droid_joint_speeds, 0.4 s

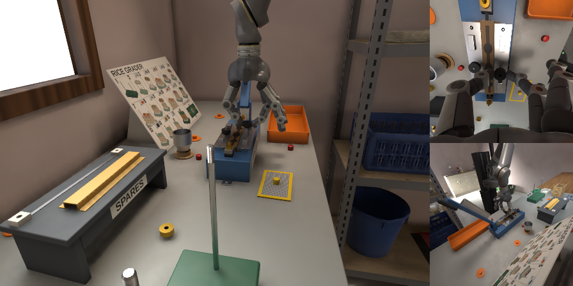R joints 1 45 -49 107 29 58 100, 472 -328 117, 0 0 -100, -99 13 0, 21, tips 0 -26 175, 30 99 175, 0 19 177, -30 94 176. Torso joints 786. Base. Camera 482 397 356, 11 -91 -39, -99 -11 -4

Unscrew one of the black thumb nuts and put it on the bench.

[-0.05, -0.08, 0.02, 0.03, -0.08, -0.01, 0.05, 0.96, 0.000, 0.000, 0.000, 0.000, -0.010, 0.003, 0.000, 0.000, 0.000, 0.000, 0.000, 0.000, 0.001, 0.000, 0.000, 0.000]
